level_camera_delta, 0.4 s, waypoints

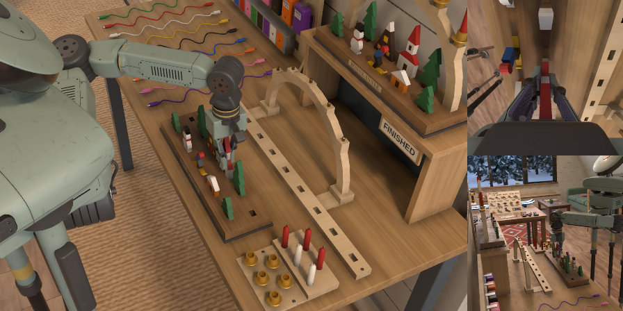R -12 918 956, 0 100 0, 90 0 43, 11. Base. Camera 1004, 0 69 72, 100 -1 0

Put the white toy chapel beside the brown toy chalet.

R500500500500500500515 B500500500
